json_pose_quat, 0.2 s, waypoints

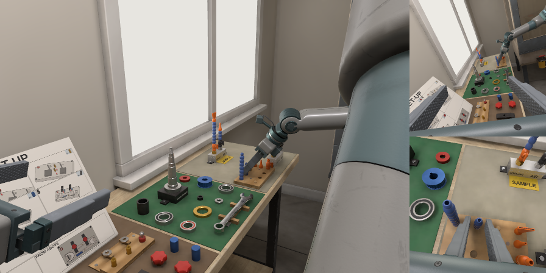R 653 -353 38, 57 13 -81, 22 -98 0, 30. L 453 397 329, 46 -86 -22, -89 -42 -19, 128. Base. Camera 37 539 525, 65 -69 -31, -73 -68 -1
{"right": {"position": [0.653, -0.353, 0.038], "rotation": [0.033, -0.946, -0.106, -0.304], "gripper": 0.030}, "left": {"position": [0.453, 0.397, 0.329], "rotation": [0.266, 0.626, -0.466, 0.565], "gripper": 0.128}, "base": [0.000, 0.000, 0.000]}

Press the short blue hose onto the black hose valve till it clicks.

{"right": {"position": [0.656, -0.353, 0.033], "rotation": [0.034, -0.945, -0.106, -0.308]}, "left": {"rotation": [0.266, 0.625, -0.467, 0.566]}}
